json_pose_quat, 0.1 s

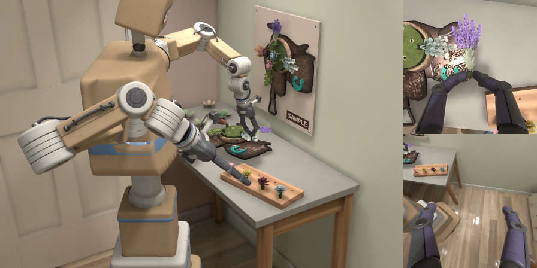R 263 -391 411, 53 42 -74, 61 -79 -2, 126, tips 0 -74 146, 0 74 147. L 378 459 115, 22 16 -96, 63 -78 1, 6, tips 0 12 145, 0 -10 146. Base. Camera 256 -1435 983, -4 91 -42, 100 3 -3
{"right": {"position": [0.263, -0.391, 0.411], "rotation": [0.124, -0.883, -0.297, -0.342], "gripper": 0.126, "thumb": [0.000, -0.074, 0.146], "index": [0.000, 0.074, 0.147]}, "left": {"position": [0.378, 0.459, 0.115], "rotation": [0.040, -0.933, -0.333, -0.131], "gripper": 0.006, "thumb": [0.000, 0.012, 0.145], "index": [0.000, -0.010, 0.146]}, "base": [0.000, 0.000, 0.000]}

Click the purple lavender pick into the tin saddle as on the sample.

{"right": {"position": [0.262, -0.391, 0.411], "rotation": [0.123, -0.883, -0.297, -0.342]}, "left": {"position": [0.372, 0.517, 0.114], "rotation": [0.041, -0.938, -0.315, -0.138], "gripper": 0.000, "thumb": [0.000, 0.001, 0.141], "index": [0.000, 0.007, 0.138]}}
